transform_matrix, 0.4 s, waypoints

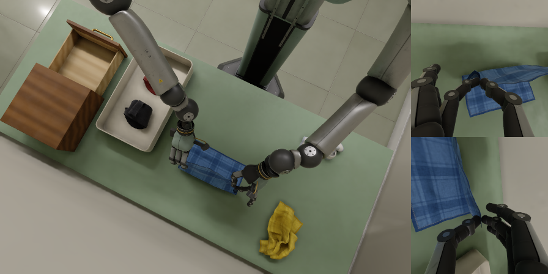R 630 -98 899, 62 19 -76, 78 -6 62, 0, tips 0 -6 142, 23 21 147, 0 11 144, -23 21 147. L 627 129 904, 55 -26 -79, -22 -96 17, 0, tips 0 10 145, 23 -78 145, 0 -6 148, -23 -87 142. Base. Camera 622 -5 1783, -12 -6 -99, -46 89 0
right matrix: -0.073 0.778 0.623 0.630 0.979 -0.064 0.194 -0.098 0.191 0.624 -0.757 0.899; gripper: 0.000; thumb: 0.000 -0.006 0.142; index: 0.023 0.021 0.147; middle: 0.000 0.011 0.144; ring: -0.023 0.021 0.147
left matrix: 0.803 -0.222 0.553 0.627 -0.083 -0.961 -0.264 0.129 0.590 0.166 -0.791 0.904; gripper: 0.000; thumb: 0.000 0.010 0.145; index: 0.023 -0.078 0.145; middle: 0.000 -0.006 0.148; ring: -0.023 -0.087 0.142
base: 0.000 0.000 0.000

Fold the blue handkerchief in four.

right matrix: -0.071 0.781 0.620 0.604 0.981 -0.057 0.185 -0.101 0.180 0.622 -0.762 0.884; thumb: 0.000 0.004 0.138; index: 0.023 0.022 0.147; middle: 0.000 -0.004 0.137
left matrix: 0.833 -0.221 0.508 0.601 -0.081 -0.956 -0.283 0.126 0.548 0.195 -0.814 0.889; thumb: 0.000 -0.018 0.128; middle: 0.000 0.036 0.116; ring: -0.023 -0.089 0.139
